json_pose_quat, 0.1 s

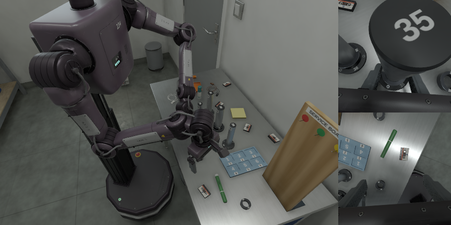R 480 -185 196, 9 2 -100, -56 -83 -7, 110. L 480 52 29, 61 -11 -79, -17 -99 1, 49. Base. Camera 488 -572 843, -22 66 -71, 97 24 -7
{"right": {"position": [0.480, -0.185, 0.196], "rotation": [0.023, -0.955, 0.294, -0.042], "gripper": 0.110}, "left": {"position": [0.480, 0.052, 0.029], "rotation": [0.031, 0.942, -0.080, 0.325], "gripper": 0.049}, "base": [0.000, 0.000, 0.000]}

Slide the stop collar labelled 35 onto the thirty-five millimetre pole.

{"left": {"position": [0.479, 0.052, 0.026], "gripper": 0.062}}
